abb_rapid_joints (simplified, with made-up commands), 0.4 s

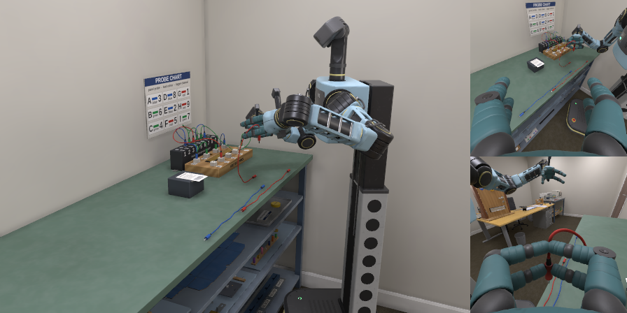R joints 3 25 -11 125 101 -75 35, 355 -20 261, -6 99 -14, 100 5 -2, 0, tips 19 -5 107, 19 6 108, -19 10 107, -19 -10 108. L joints 139 106 -111 82 -37 103 -160, 362 462 391, 31 -86 -40, -94 -34 0, 112, tips 19 66 131, 19 -66 131, -19 -66 131, -19 66 131. Torso joints 773. Base. Camera 443 1759 685, 1 -96 -28, -100 -1 0
T_ROB_R: MoveAbsJ [3.0,25.1,-10.5,125.0,100.5,-74.8,35.0], v10, fine, tool0;
T_ROB_R: g_MoveTo 0.0;
T_ROB_R: Set_thumb [18.6,-5.2,107.5];
T_ROB_R: Set_index [18.6,5.8,107.6];
T_ROB_R: Set_middle [-18.6,10.1,107.4];
T_ROB_R: Set_ring [-18.6,-10.1,107.6];
T_ROB_L: MoveAbsJ [138.7,105.6,-111.4,82.0,-37.1,103.2,-160.1], v10, fine, tool0;
T_ROB_L: g_MoveTo 111.7;
T_ROB_L: Set_thumb [18.6,66.0,131.1];
T_ROB_L: Set_index [18.6,-66.1,131.1];
T_ROB_L: Set_middle [-18.6,-66.1,131.1];
T_ROB_L: Set_ring [-18.6,66.1,131.0];
Set_torso [772.6];
Set_base [0.0,0.0,0.0];

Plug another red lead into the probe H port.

T_ROB_R: MoveAbsJ [3.3,22.9,-12.3,124.7,101.3,-74.1,33.1], v50, fine, tool0;
T_ROB_R: Set_thumb [18.6,4.6,99.6];
T_ROB_R: Set_index [18.6,-8.2,95.6];
T_ROB_R: Set_middle [-18.6,-4.6,95.3];
T_ROB_R: Set_ring [-18.6,5.0,95.4];
T_ROB_L: Set_thumb [18.6,66.1,131.0];
